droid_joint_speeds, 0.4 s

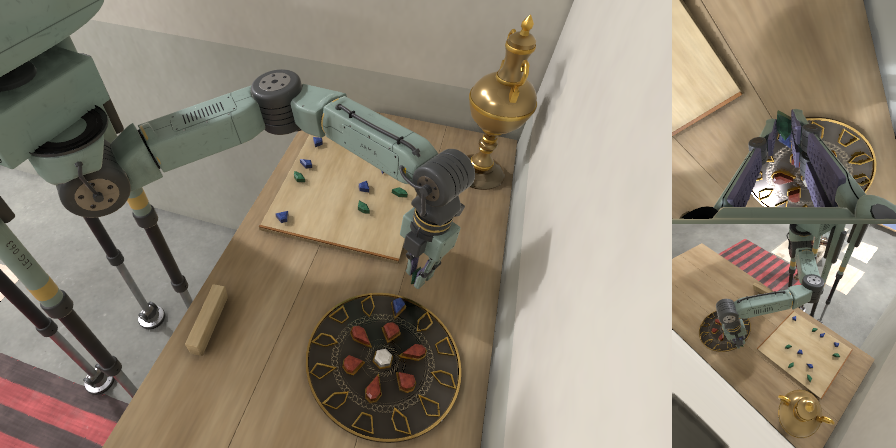R joints -57 97 86 79 -96 -96 88, 793 174 77, -1 0 -100, 93 -36 -1, 18. Torso joints 603. Base. Camera 862 -341 794, -28 59 -76, 90 43 0

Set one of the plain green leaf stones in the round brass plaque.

[0.35, -0.04, 0.07, -0.25, 0.05, 0.06, -0.11, 1.00, -0.003, 0.000, 0.000, 0.000]
